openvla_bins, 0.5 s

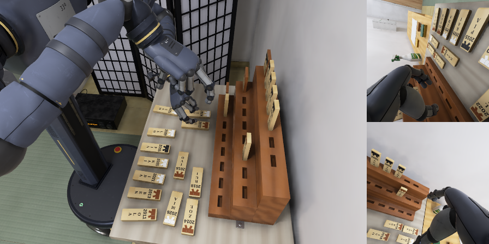R 1 -71 563, 5 65 75, 93 24 -27, 96, tips 15 -12 123, 24 105 124, 6 106 125, -10 40 67, -21 39 59. L 36 -28 877, 68 58 46, 23 -76 61, 44, tips 15 -17 124, 24 -76 126, 7 -76 125, -10 -40 66, -21 -39 60. Base. Camera 1585, -5 -65 -76

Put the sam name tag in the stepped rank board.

128 128 128 128 128 128 255 128 128 128 128 128 128 128 128 128 128 128 128 128 128 128 94 99 186 143 79 176 116 128 128 128 128 128 128 128 128 128 128 128 128 128 128 128 128 128 128
